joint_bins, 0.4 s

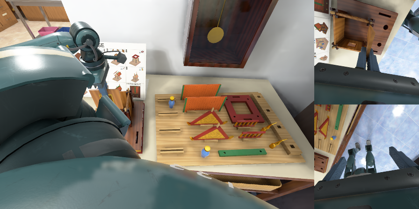R joints 125 44 -98 110 -61 97 -114, 382 -166 455, 0 0 -100, 0 -100 0, 110. L joints 105 124 -104 130 -98 94 -33, 199 482 245, 0 0 -100, -64 -77 0, 5. Torso joints 466. Base. Head 49 49. Camera 81 59 631, 44 50 -75, 75 -66 0

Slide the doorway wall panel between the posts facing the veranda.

128 128 128 128 128 128 128 255 126 128 122 127 124 121 128 1 128 128 128 128 128 128
